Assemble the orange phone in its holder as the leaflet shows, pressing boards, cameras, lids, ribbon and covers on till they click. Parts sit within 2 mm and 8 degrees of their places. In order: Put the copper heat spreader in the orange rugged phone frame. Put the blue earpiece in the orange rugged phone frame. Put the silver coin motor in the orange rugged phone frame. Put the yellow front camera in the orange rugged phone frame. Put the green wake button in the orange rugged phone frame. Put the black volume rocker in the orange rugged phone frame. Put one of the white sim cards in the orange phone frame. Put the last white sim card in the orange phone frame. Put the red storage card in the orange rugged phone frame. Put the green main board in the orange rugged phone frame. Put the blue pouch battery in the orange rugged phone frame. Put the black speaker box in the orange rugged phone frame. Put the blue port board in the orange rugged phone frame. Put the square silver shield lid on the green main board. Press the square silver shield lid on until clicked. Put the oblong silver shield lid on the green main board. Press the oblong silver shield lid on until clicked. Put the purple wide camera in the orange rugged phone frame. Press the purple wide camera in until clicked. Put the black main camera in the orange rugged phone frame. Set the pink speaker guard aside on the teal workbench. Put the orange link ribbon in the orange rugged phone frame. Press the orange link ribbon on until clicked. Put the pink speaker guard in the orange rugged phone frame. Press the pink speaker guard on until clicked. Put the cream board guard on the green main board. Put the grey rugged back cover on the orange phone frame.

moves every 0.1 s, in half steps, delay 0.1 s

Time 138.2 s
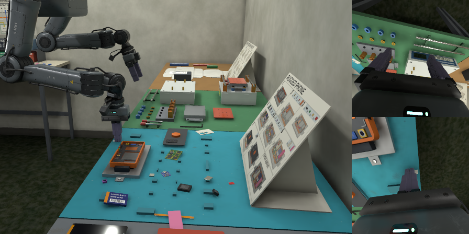C518 R446613531504600500400504505000e360546533 L452580655534594498506500600094e343535657

R496500501
hold
hold
R503500500
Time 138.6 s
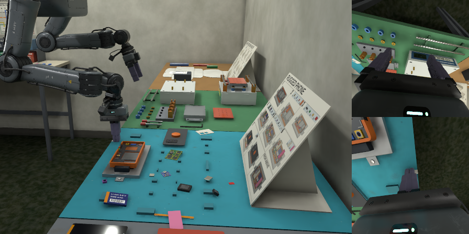C518 R445613531504600500400504505000e359546533 L452580655534594498506500600094e343535657

R504498499
R504498499
R503498500
hold
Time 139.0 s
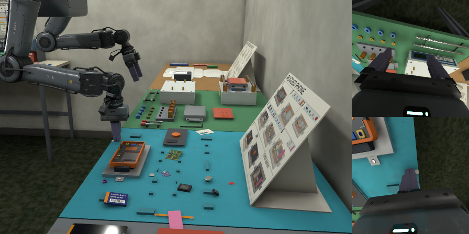C518 R445613531504600500400504505000e360546533 L452580655534594498506500600094e343535657

hold
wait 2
R500502500
R497502500
hold
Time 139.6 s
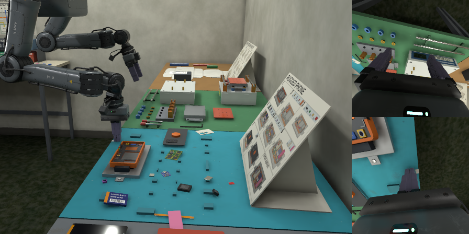C518 R445613531504600500400504505000e360546533 L452580655534594498506500600094e343535657

R496500501
R496500501
R496500501
hold
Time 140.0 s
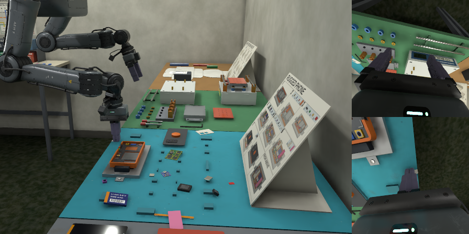C518 R445613531504600500400504505000e359546533 L452580655534594498506500600094e343535657

R503500500
R507498500
hold
hold
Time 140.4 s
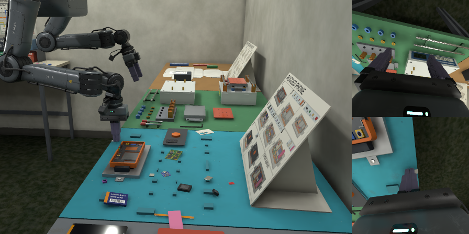C518 R445613531504600500400504505000e360546533 L452580655534594498506500600094e343535657

R500498500
R500498500
hold
hold
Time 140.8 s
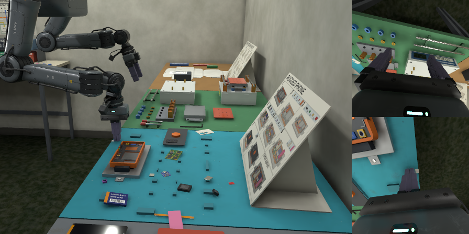C518 R445613531504600500400504505000e360546534 L452580655534594498506500600094e343535657

R500502500
R498504501
R498504501
hold
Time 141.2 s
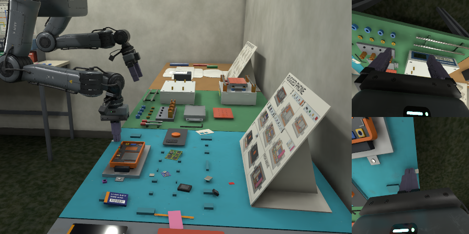C518 R445613531504600500400504505000e360546533 L452580655534594498506500600094e343535657

R498502501
R497500502
R494500502
hold
